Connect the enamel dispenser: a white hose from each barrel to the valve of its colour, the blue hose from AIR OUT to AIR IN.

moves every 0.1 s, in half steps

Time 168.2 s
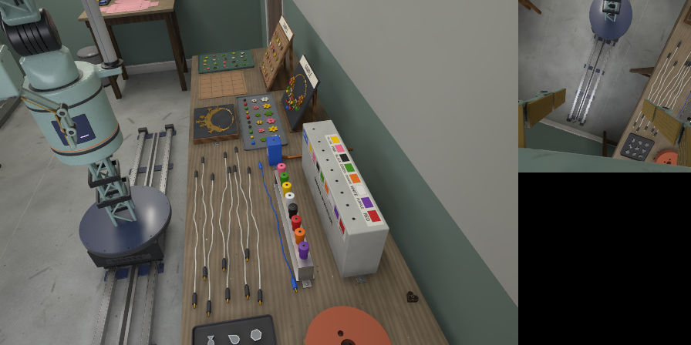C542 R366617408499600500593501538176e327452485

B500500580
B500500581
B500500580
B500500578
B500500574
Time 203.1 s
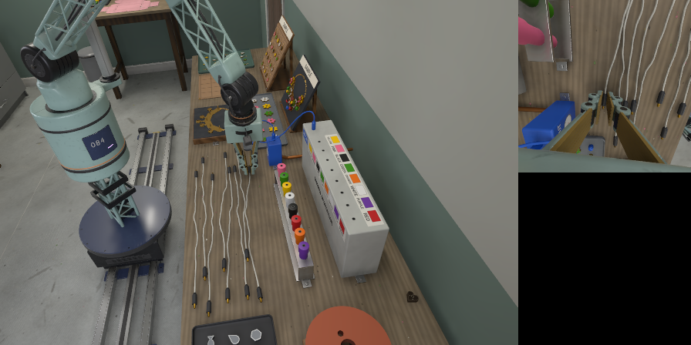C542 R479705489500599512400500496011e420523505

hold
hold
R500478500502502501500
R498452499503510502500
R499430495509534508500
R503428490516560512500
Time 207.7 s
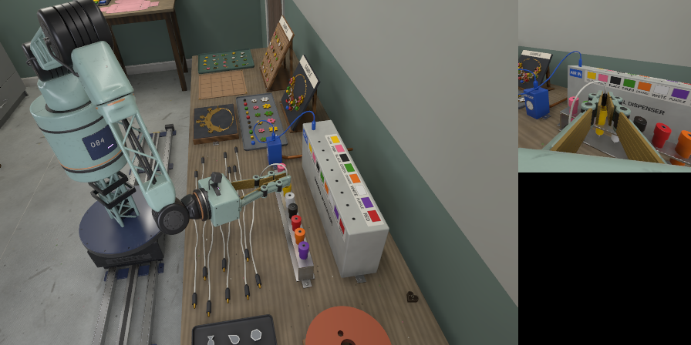C542 R507676439588511546546501411011e397561442

hold
hold
R502510501
R502510501
R502518501500500504500
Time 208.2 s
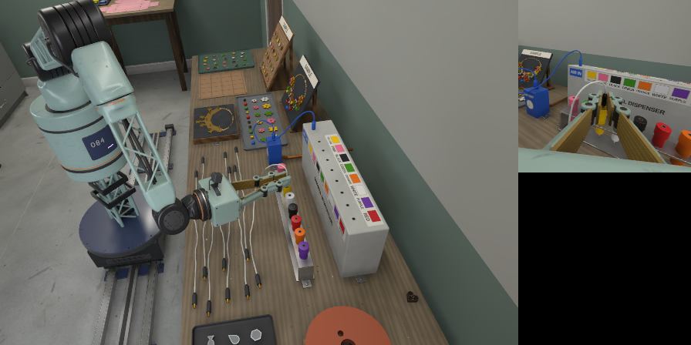C542 R507676439588512546546500411011e398562442

R501528503497500505500
R502536504496500507500
R502540504
R503540502497500510500
hold
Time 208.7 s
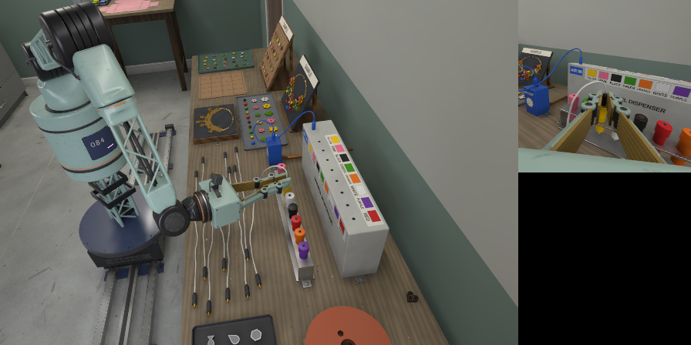C542 R507678439588511546546500411011e398564441

R502532504
hold
R502530504
R502520501499500506500
R502510501500500504500
R502502501501500503500
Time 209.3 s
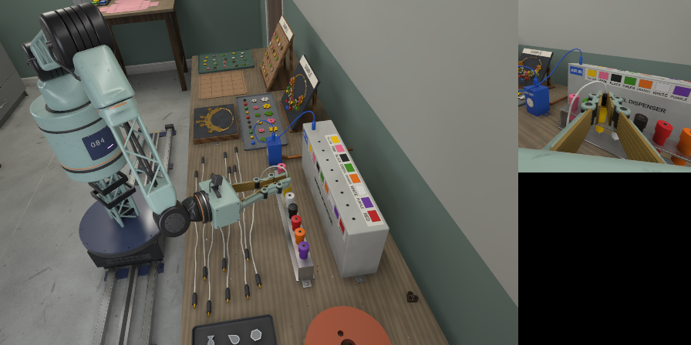C542 R507678439588511546547500411011e398563441

R502498501
R502496501500500500500
hold
hold
R502496501501500498515
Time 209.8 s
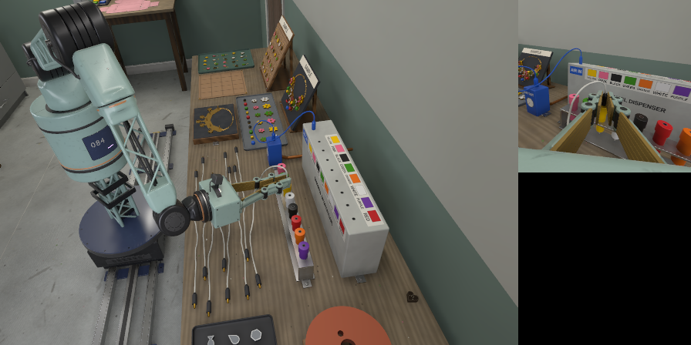C542 R507678439588512546546500411011e398562442

hold
hold
hold
R494500499
R477494489
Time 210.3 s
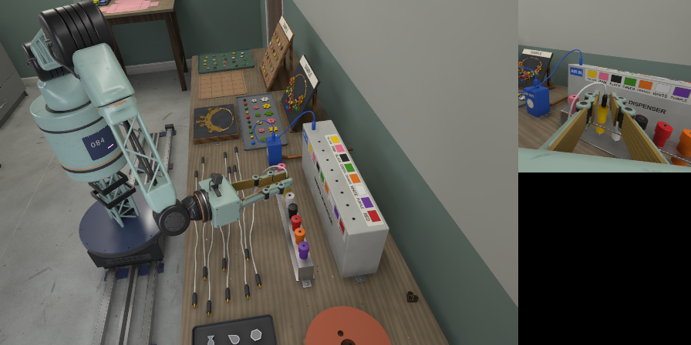C542 R506677439588511546547500411026e398562442

R458484477499500502500
R440470465494496503500
R431458460484488507500
R439452453468476516500
R454454448454466524500
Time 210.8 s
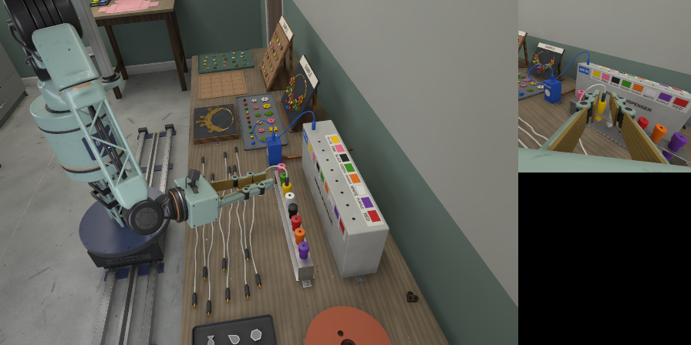C542 R491668429582525552555490417026e386551438

R471474434444462528500
R482500424444462528500
R493518422443462527500
R498526425443464527500
R500528426440466527500
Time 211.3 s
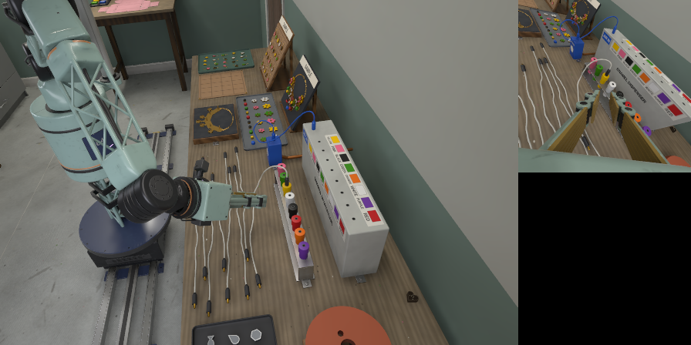C542 R487669410553567553583473451026e385544442

R501530427440466527497
R502530429440466527500
R500532428440466527500
R501536431438466526500
R502540434438464526500
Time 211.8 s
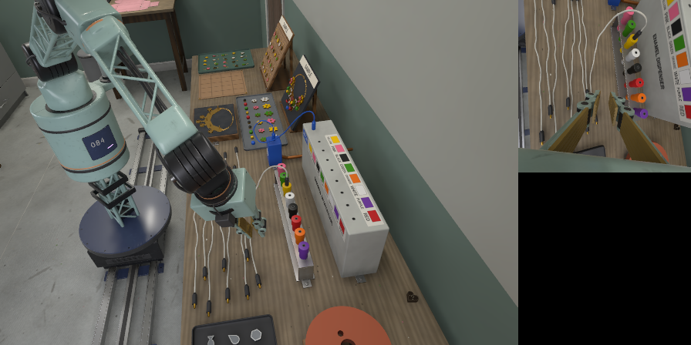C542 R487678392521595524598480493023e396546450

R502548441438464526500
R502554445441466526500
R504560458451474520500
R504562465464484514500
R501558478480492507500
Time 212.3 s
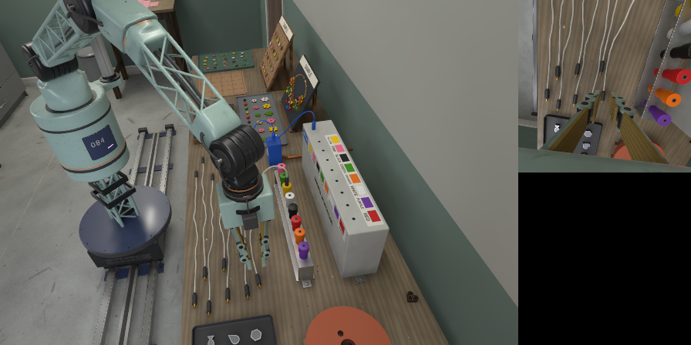C542 R487693380503600491598499521023e408550458

R503544488
R503524495
R503510499
R500504500
hold
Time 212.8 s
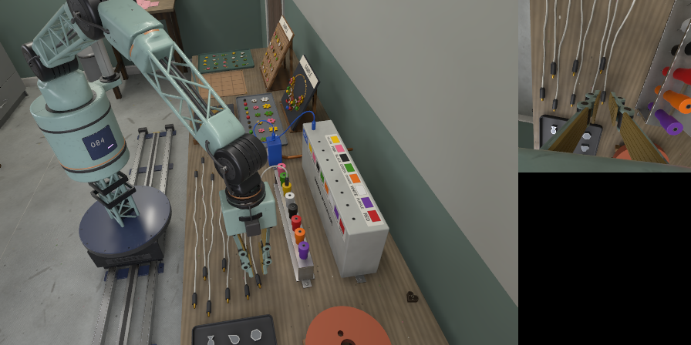C542 R487697379503599488598499521023e410553458

hold
hold
R499514497499500502500
R499530495
R501538494
R500528496
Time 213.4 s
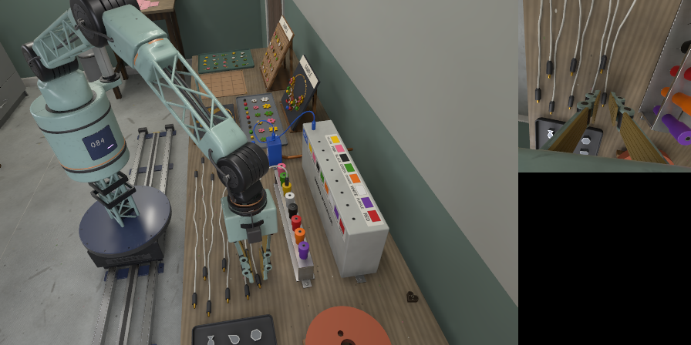C542 R487703378502599488598500521023e411557457

R501516498
R500512500500500500477
hold
hold
hold
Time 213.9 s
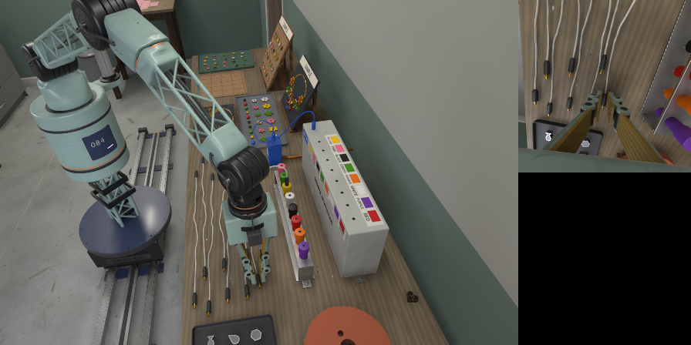C542 R487705378502599488598500521012e411559456

hold
hold
R501496498
R501474498
R500448500501500498500
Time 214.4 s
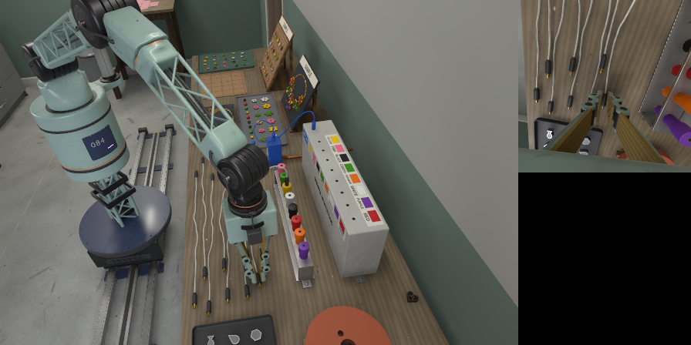C542 R487702378502599488598500521011e411558457

R499420506507506495500
R499406513515512490500
R500400528525520485500
R500404544534528478500
R501416561541532473500
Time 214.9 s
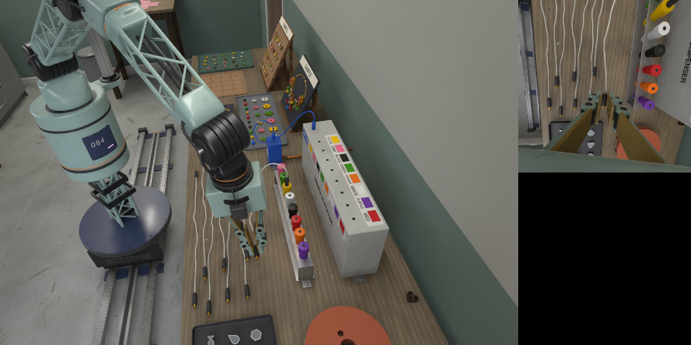C542 R487678385515599503599485503011e402542458

R503426574545534471500
R504440584547534472500
R505448591548534470500
R504450595546534469500
R503450594546534469500
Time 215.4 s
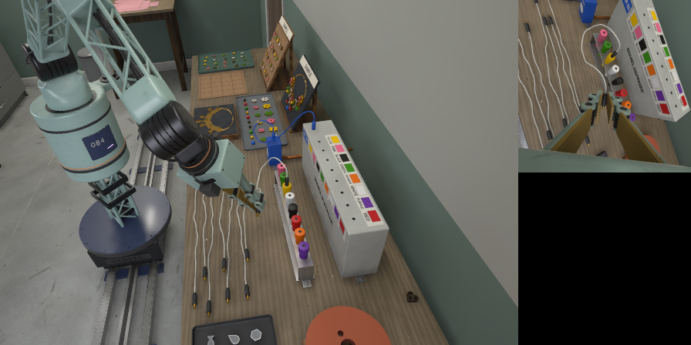C542 R488663408544586527587466464011e388526459

R504452595545534471500
R509454596545532471500
R518456596545532471500
R526460594545532471500
R539468592545532471500
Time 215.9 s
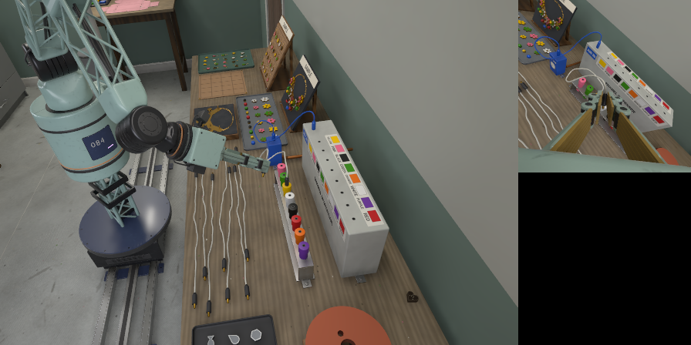C542 R493652433573559534560468427011e380514463

R548472588543532470500
R560480584542532469500
R569484580542534469500
R578492576541534470500
R582496574541534470500
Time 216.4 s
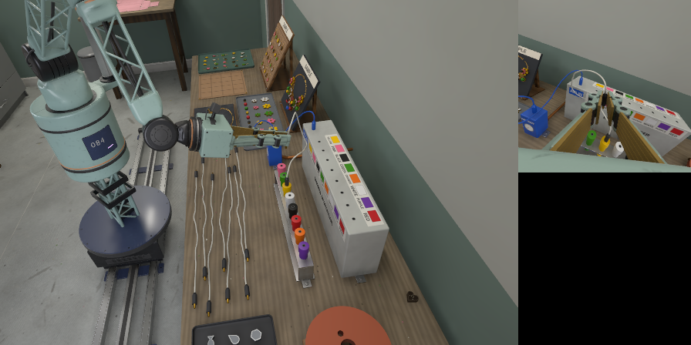C542 R510647454593528524528487405011e390518469

R583502567533530475500
R584510558524522479500
R578520546514514488500
R569524533507508492500
R552524521
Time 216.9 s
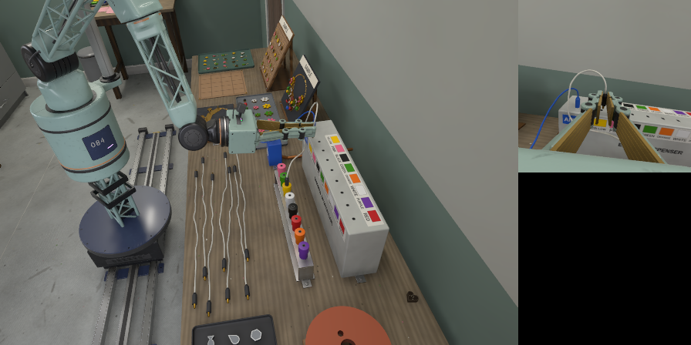C542 R529651466598513514514500401011e410529479

R538522511501502498500
R520516505
R509508501
hold
hold
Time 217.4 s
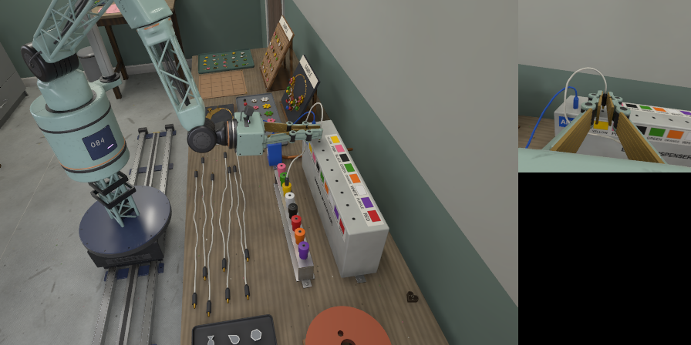C542 R533653467598512513513500401011e414533481

R500506500
R500512500
R500516500
R500516500
R500514500
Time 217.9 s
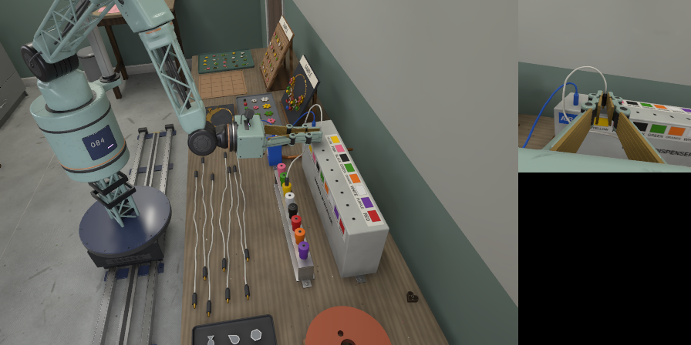C542 R533656467598512513513500401011e415535480

R502514501
hold
hold
hold
R502518501500500504500
R502528501499500506500
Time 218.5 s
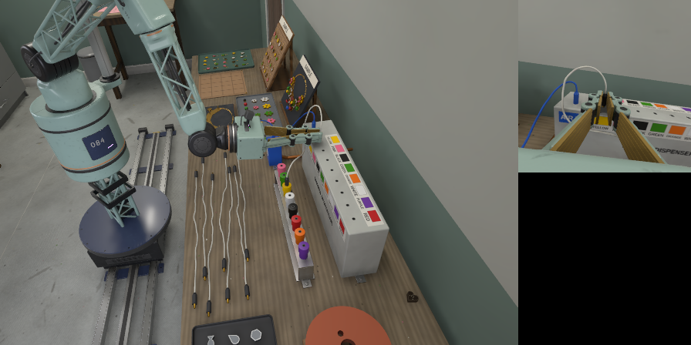C542 R533657467598512513513500401011e416537479

R502534501499500509500
R503534502
R503534502
hold
hold
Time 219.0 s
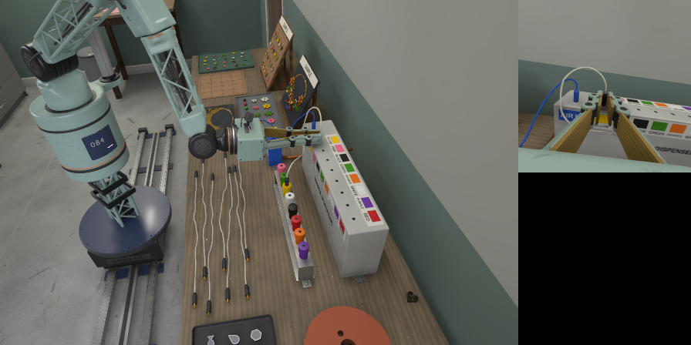C542 R533658467598511513513500401011e416538479

R502522501500500507500
R502512501500500504500
R502504501501500503500
R502498501
hold
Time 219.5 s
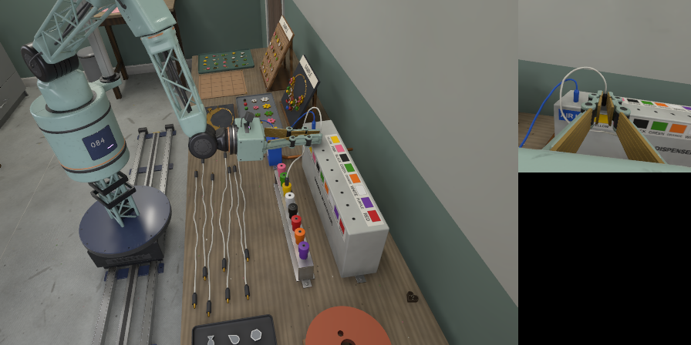C542 R533658467598512513513500401011e416537479

R502496501500500500500
hold
hold
R502498501501500498515
hold
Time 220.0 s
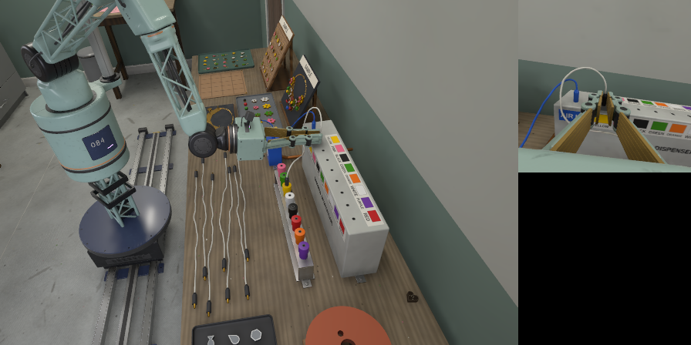C542 R533658467598512513513500401012e416537479

hold
hold
R494500499
R474492496
R448484493497498501500
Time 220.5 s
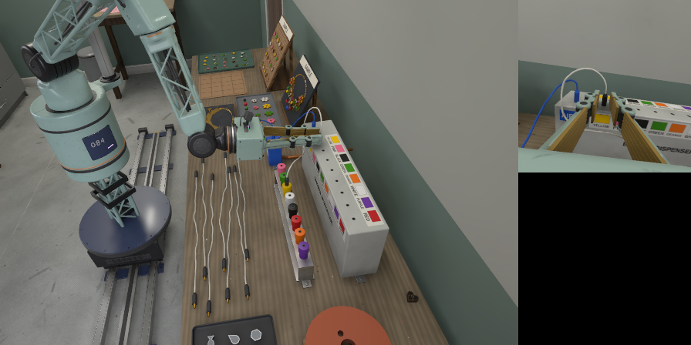C542 R532657467598512513513500401026e415536479

R422478487492492502500
R408478483481482505500
R411476482462466506500
R420480486448452506500
R431488487440444504500
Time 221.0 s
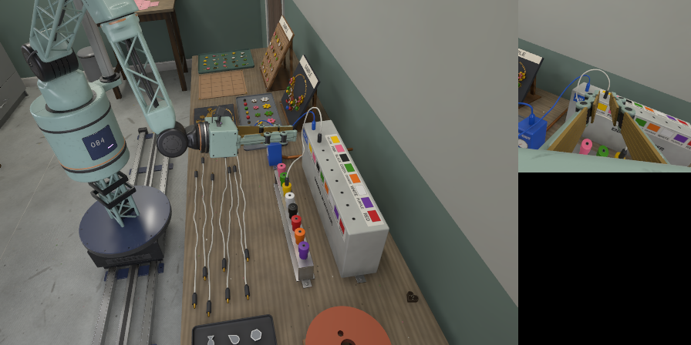C542 R511651464594520527532476408026e398525470

R433494496438440503500
R439502506438438499500
R446510517438436496500
R453518526438434491500
R458520536442434489500
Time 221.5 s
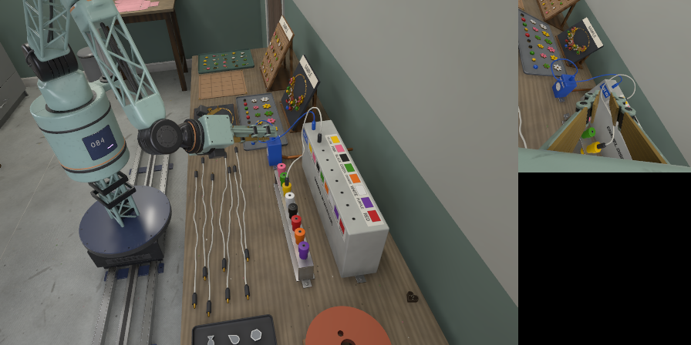C542 R496652466572541556566435462026e389519466

R465526540444434485500
R470530543445432484500
R474530545446430482500
R474530548448428481500
R476530549450426478500
